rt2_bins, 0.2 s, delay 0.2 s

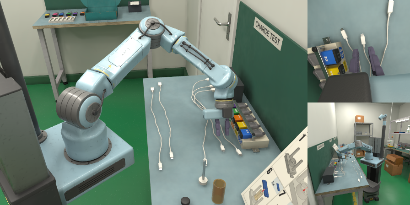R 471 -282 858, -27 -37 -89, -80 60 -1, 21. Base. Camera -250 -754 1525, 53 65 -54, 76 -65 -3

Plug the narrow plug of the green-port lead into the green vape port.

0 126 126 123 128 128 128 181 128 128 128
